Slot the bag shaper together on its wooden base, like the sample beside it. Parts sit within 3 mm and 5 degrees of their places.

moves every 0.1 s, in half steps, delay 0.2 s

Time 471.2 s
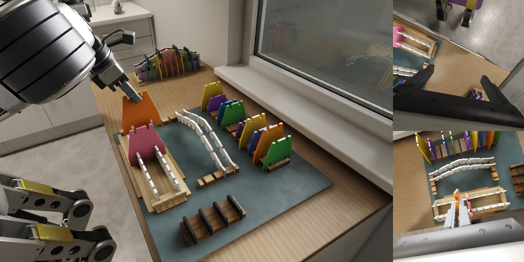C538 R451580387540590520546500411006e454517309 L402559443500600500436500577110e339517475

R497520499
hold
hold
hold
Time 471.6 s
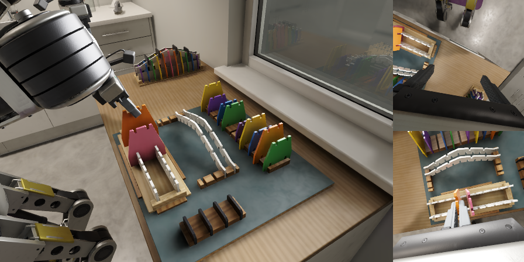C538 R449588387539590520546500411006e456521312 L403559443500600500436500577110e339517475

R503502501
R503508501
R502514499499500498500e500498507
R500518500
R498526501
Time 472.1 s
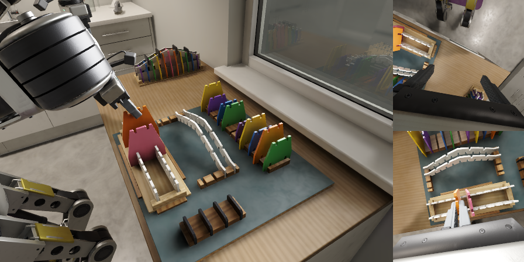C538 R450589387539590520545500411006e457521312 L403559443500600500436500577110e339517475

R500536500
R500540500
R500540500
R500532500
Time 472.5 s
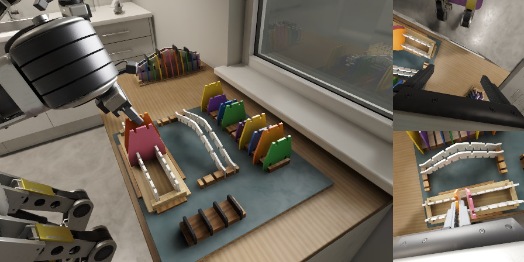C538 R450595387539590520545499411006e458523314 L403559443500600500436500577110e339517475

R500522500
hold
hold
R500502500
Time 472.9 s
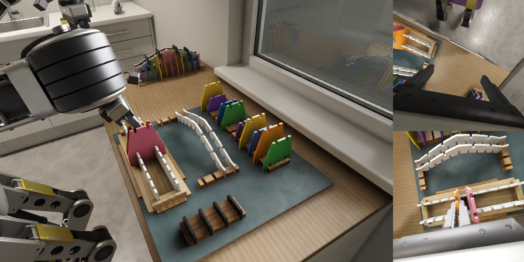C538 R450601387540590520546499411006e459526316 L403559443500600500436500577110e339517475

hold
R500502500501500502510
hold
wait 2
R500496500
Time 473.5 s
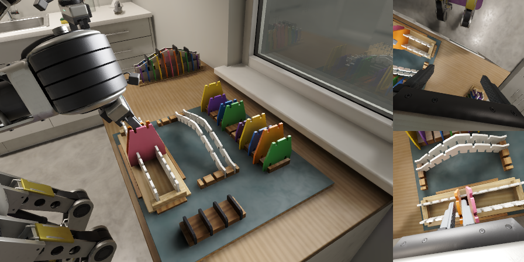C538 R450602387539590520546500411016e459526316 L403559443500600500436500577110e339517475

R500476500e493482495
R500452500
R503442501
R512446498
